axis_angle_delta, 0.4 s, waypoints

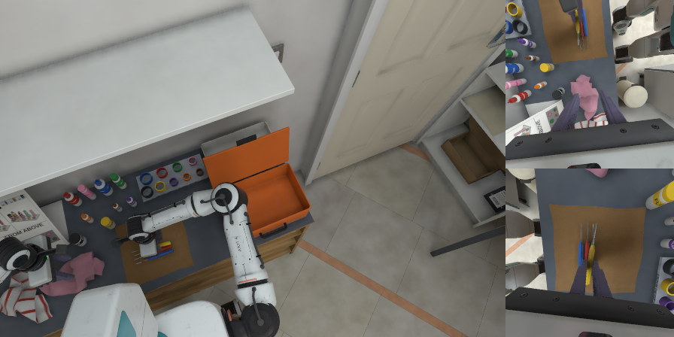R 415 10 54, 1 5 -100, 99 -14 0, 13. L 407 254 218, 0 0 -100, -100 0 0, 50. Base. Camera 63 -234 1281, 38 -15 -91, -38 -93 -1

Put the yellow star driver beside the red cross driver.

right position: -0.1 0.4 -1.6; rotation: 0.04 -0.02 1.00 6.9; gripper: 1.0
left position: 0.0 0.0 0.0
base: 0.0 0.0 0.0
